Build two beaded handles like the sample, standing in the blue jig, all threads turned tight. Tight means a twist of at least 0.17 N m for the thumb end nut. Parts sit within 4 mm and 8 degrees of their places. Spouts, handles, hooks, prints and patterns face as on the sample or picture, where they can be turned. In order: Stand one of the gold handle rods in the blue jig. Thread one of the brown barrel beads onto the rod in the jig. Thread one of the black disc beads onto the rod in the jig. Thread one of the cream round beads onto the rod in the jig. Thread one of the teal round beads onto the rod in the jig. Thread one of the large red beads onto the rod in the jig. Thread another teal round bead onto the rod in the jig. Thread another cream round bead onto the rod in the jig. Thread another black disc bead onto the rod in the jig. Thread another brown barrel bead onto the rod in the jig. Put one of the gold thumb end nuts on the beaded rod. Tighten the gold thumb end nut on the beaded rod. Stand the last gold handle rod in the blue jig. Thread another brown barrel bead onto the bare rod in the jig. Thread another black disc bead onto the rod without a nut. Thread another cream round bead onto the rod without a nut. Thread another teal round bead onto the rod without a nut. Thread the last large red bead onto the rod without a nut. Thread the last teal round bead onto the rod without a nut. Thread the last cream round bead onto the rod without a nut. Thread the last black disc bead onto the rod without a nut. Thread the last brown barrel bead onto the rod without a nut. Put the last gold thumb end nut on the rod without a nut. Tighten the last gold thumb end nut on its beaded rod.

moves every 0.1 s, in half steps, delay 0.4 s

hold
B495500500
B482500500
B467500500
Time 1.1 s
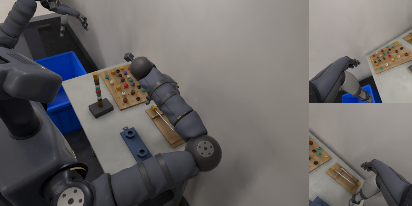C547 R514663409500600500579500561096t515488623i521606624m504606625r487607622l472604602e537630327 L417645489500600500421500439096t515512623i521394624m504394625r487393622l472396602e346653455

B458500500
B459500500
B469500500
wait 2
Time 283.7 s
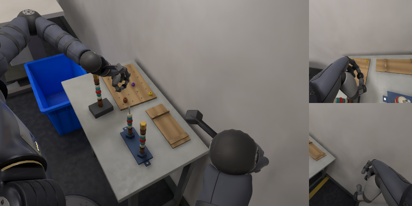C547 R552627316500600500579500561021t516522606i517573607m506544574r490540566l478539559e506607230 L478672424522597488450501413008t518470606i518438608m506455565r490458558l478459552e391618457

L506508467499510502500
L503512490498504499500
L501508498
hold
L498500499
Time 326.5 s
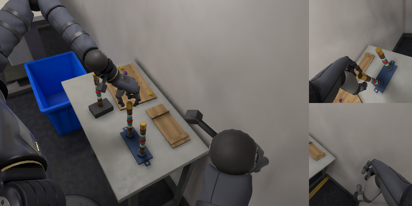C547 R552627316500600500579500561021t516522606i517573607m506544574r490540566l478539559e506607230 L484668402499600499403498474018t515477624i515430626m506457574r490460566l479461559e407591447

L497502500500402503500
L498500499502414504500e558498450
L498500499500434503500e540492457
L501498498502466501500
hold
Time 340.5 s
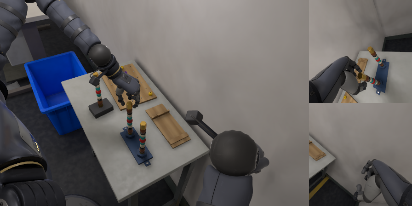C547 R552627316500600500579500561021t516522606i517573607m506544574r490540566l478539559e505607230 L484668401497600499401497512017t515476624i515430625m506457574r490460566l478461560e402582446

L501500498502396501500
L501500498502396501500e587492444
L500500500503396502500
L498500499502398504500
L497502498500410503500e558506450
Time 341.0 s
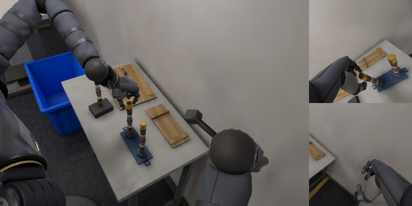C547 R552627316500600500579500561021t516522606i517573607m506544574r490540566l478539559e505607230 L484668401499600498427498432017t515476624i515430625m506457574r490460566l478461560e416589442

L498500499500428503500e540494457
L500500500502458501500
hold
L497500500
hold
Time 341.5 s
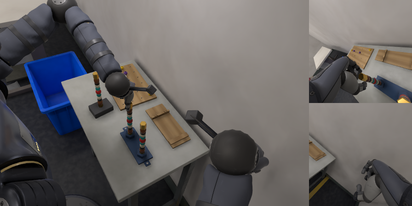C547 R552627316500600500579500561021t516522606i517573607m506544574r490540566l478539559e505607230 L484668401499600499503499400017t515476624i515430625m506457574r490460566l478461560e433589429

Lt500496500i500506500
L502500501
L502500501500502500500t500496500i500506500
Lt500496500i501506500
L500500500500508500500i501506500
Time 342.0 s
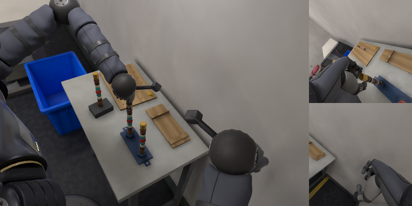C547 R552627316500600500579500561021t516522606i517573607m506544574r490540566l478539559e505607230 L484668401499600499509499400016t515475624i515431626m506457574r490460566l478461560e434589428

L500500500500532500500t500501500i501506500
L500500500498560499500t500497499i500504498
L499500502498584499500t500492498i501508497m500500498r500499498l501500498e451484538
L499500502498598499500t500487496i501510496m500500497r500500497
L499500502498602499500t500488497m500500497r500500497l501499497
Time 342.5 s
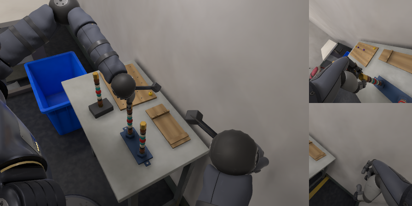C547 R552627316500600500579500561021t516522606i517573607m506544574r490540566l478539559e505607230 L484668401499600499498499400009t515472625i516439626m506457574r490460566l478461560e433589429

L498500499498602499500t500488497i502511497m500500497r500500497e419506555
L498500499498604499500m500500497r500500497l501500498
L500500500498602499500m500500497r500500497l500500498e417510544
L500500500498592499500
L500500500497582500500m500500497r500499497l500500498e454486514
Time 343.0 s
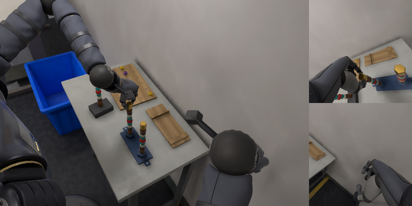C547 R552627316500600500579500561021t516522606i517573607m506544574r490540566l478539559e505607230 L484668401498600499422498437008t516470624i515439625m506456571r490460562l479460556e416587442

L500500500497574500500
L500500500498564499500t500489497m500500497r500499498l500499498
L502500501497558498500e484528516
L502500501498558499500m500500497r499499498l500499498e486566527
L500500503498564499500e490602532
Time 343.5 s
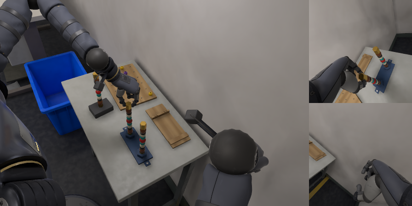C547 R552627316500600500579500561021t516522606i517573607m506544574r490540566l478539559e505607230 L484668401498600500400498508008t516470624i516439626m506456567r490459559l479460554e402588448

L499500502498572499500e500612524
L499500502498576499500m500499499r500498499l500499499e517606510
L498502499500588500500
L500502497501600498500
L501500498500604497500
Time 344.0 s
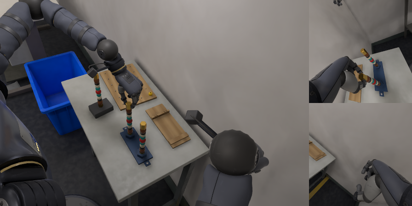C547 R552627316500600500579500561021t516522606i517573607m506544574r490540566l478539559e505607230 L484668401498600499425500567008t516470624i516439626m506456563r490458556l478459551e399605454

L500500500498604499500e584518462
L500500500500604500500
L498500499500606500500e586486448
L498500499501606498500
L500500500501602498500e571486445
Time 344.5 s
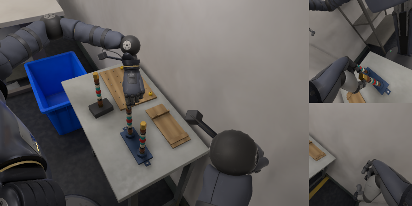C547 R552627316500600500579500561021t516522606i517573607m506544574r490540566l478539559e505607230 L484668401499600499495501600008t516470624i516439626m506455562r490457555l478458550e410618451

L500500500500592500500e555476451
L499500502501576498500e541456460
L499500502503544500500
hold
L499500502500502500500
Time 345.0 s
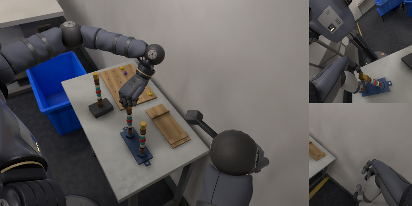C547 R552627316500600500579500561021t516522606i517573607m506544574r490540566l478539559e505607230 L484668401499600498579502562008t515470624i516439626m506455562r490457555l478458550e431617437

hold
L499500502
hold
hold
Lt500495499i501506498
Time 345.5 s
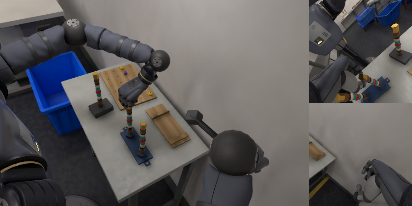C547 R552627316500600500579500561021t516522606i517573607m506544574r490540566l478539559e505607230 L484668401499600499592502538008t515470624i516439626m506455562r490457555l478458550e437612432

L500500500500494500500t499500500i500501500
L500500500500470500500t500502500i500498500
L500500500502442501500t500503500i500497500e471500526
L499500502502418501500t501503500i500496500
L500500503500404500500t500505500i499493500m500500502r500501502l500501501e442500550
L499500502500400500500t500503500m500503504r500502506l501503503
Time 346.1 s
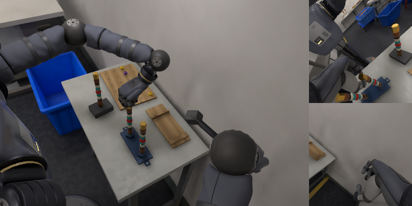C547 R552627316500600500579500561021t516522606i517573607m506544574r490540566l478539559e505607230 L484668401499600499591502542010t515471624i516438626m506455562r490457555l478458550e435612433

L500498500500398500500m500501508r500501504l501501504e424492551
L500498500500398500500m500501507r500501506l501501506
L500498500500398500500m500500505r500501505e417480541
L500500500503396500500m500499503l500501504
L500500500503398500500m500500502r500500502l500500502e431456522
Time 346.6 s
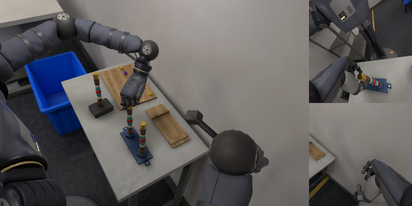C547 R552627316500600500579500561021t516522606i517573607m506544574r490540566l478539559e505607230 L484668401498600499532501595018t515476624i515431626m506457566r490458559l478460553e420612445

L498498499501410498500m500500502r500500502e447442509
L498498499498422499500m500500502l501500501e466426496
L500498500498430499500
L500498500500438500500e503408468
L500498500500444500500e508424469
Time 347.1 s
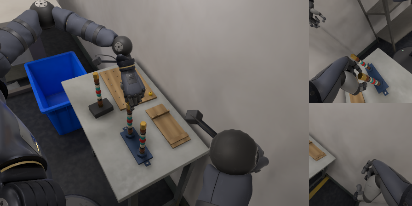C547 R552627316500600500579500561021t516522606i517573607m506544574r490540566l478539559e505607230 L484668401498600500442499581018t515476624i515430626m507457573r490459565l478461559e401602453

L501500498502448501500e508462481
L500502497500446503500e506506502
L500500500502434501500e506542516
L502498504500424500500e513560519
L502498504501414498500
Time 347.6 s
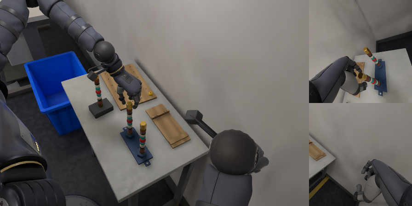C547 R552627316500600500579500561021t516522606i517573607m506544574r490540566l478539559e505607230 L484668401499600499406499535018t515476624i515430626m507457574r490459566l479461560e401584447

L502498501502404501500
L502500497502398501500
L502500497502398501500e588490449
L501502498502398501500
L500500500503396502500e581488438
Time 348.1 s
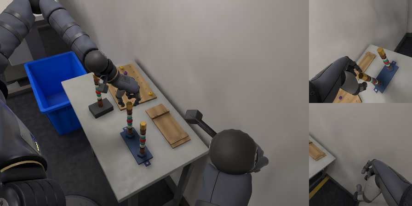C547 R551627316500600500579500561021t516522606i517573607m506544574r490540566l478539559e505607230 L484668402499600499405498468018t515476624i515430626m507457574r490459566l479461560e409592447

L497502500502404504500
L498500499500418503500e551502456
L498502499500444503500
L498500499502474501500
L497500500
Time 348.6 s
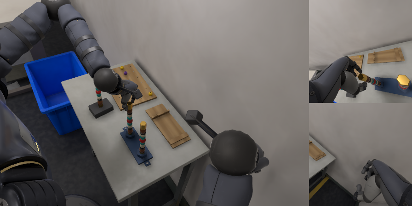C547 R552627316500600500579500561021t516522606i517573607m506544574r490540566l478539559e505607230 L484668401500600498462498408018t515476624i515430626m507457574r490459566l479461560e426591436

hold
hold
hold
L500500500500502500500t500496500i500507499
hold
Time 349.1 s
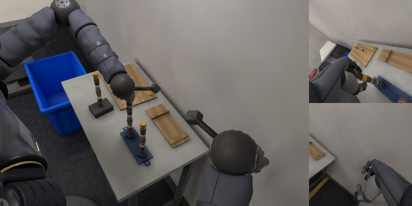C547 R552627316500600500579500561021t516522606i517573607m506544574r490540566l478539559e505607230 L484668401499600499504499400018t515476624i515430626m507457574r490459566l479461560e434592430

L499500502500502500500t500496500i500507500
Lt500496500i501505500
L500500500500502500500i501505500
Lt500501500
L500500500500502500500t501489497i502512496m500500499r500500499l500500499
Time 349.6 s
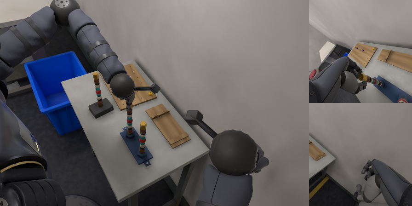C547 R552627316500600500579500561021t516522606i517573607m506544574r490540566l478539559e505607230 L484668401499600499502499400011t515473624i515436625m507457574r490459566l479461560e433592430

L500500500500506500500t502476491i504523490m500500497r500500497l500500497
L500500500498528499500t504466486i506530485
L499498502498554499500t503468486m500500497r500500497l501500497
L497498500498568499500t503468487i504530485m500500497r500500497l501499498
L497498500500572500500i506530485m500500497l501499498e454490534
